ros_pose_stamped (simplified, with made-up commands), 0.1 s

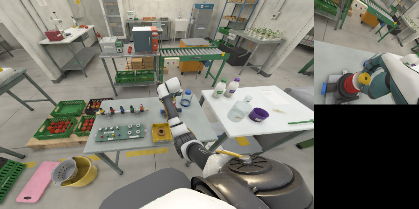R 559 -358 151, 1 1 -100, 69 -72 0, 24, tips 15 28 124, 24 67 126, 6 67 125, -10 43 56, -22 42 51. Base. Head -22 46. Camera 68 -33 685, 64 -26 -72, -38 -93 0
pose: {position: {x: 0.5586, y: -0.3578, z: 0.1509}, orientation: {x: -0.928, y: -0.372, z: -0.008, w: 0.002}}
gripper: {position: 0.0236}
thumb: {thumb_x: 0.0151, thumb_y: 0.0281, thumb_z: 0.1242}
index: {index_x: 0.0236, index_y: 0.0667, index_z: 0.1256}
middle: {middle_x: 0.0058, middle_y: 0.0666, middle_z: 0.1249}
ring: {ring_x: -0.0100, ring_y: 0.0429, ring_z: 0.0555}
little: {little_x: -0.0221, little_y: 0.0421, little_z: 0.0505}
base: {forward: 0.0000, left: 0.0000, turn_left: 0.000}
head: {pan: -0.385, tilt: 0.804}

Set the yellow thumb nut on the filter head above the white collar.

pose: {position: {x: 0.5562, y: -0.3574, z: 0.1499}, orientation: {x: -0.992, y: -0.123, z: -0.001, w: 0.000}}
gripper: {position: 0.0090}
thumb: {thumb_x: 0.0164, thumb_y: 0.0481, thumb_z: 0.1181}
index: {index_x: 0.0216, index_y: 0.0538, index_z: 0.1217}
middle: {middle_x: 0.0054, middle_y: 0.0560, middle_z: 0.1213}
ring: {ring_x: -0.0102, ring_y: 0.0432, ring_z: 0.0554}
little: {little_x: -0.0214, little_y: 0.0412, little_z: 0.0509}
base: {forward: -0.0001, left: 0.0002, turn_left: 0.000}
